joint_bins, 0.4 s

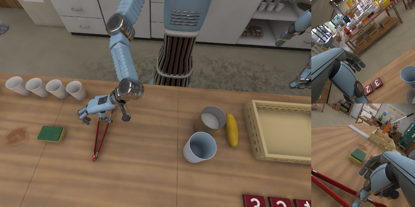R joints 63 33 -45 50 13 -95 110, 670 -356 83, 17 1 -98, 8 -100 0, 78, tips 16 42 127, 26 136 128, 6 136 127, -9 63 72, -20 61 63. L joints 82 62 -31 96 61 -95 42, 605 200 438, 0 0 -100, -100 0 0, 108, tips 16 -23 126, 25 -155 127, 6 -155 127, -11 -156 122, -28 -156 103. Torso joints 436. Camera 886 -100 700, -46 -2 -89, -8 100 2

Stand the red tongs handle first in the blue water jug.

124 115 126 102 122 150 134 161 128 131 128 128 126 128 128 126 128 128 128 128 128 128 128 128 128 128 128 128 128 128 255 128 128 128 128 128 128 128 128 128 128 128 128 128 128 128 128
